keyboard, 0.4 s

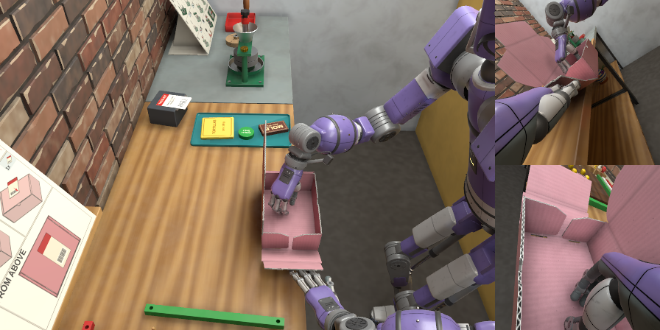R 112 952 829, 8 99 10, -63 13 -76, 23, tips 15 28 124, 21 66 125, 4 66 125, -12 66 122. L 154 952 493, -18 96 22, 28 26 -92, 29, tips 56 -104 75, 27 -143 97, 5 -152 104, -18 -145 97. Base. Camera 1752, -1 69 73, 100 1 0

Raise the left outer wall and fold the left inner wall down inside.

R> z8 L> a21 r49 w41 k1 q1 l6
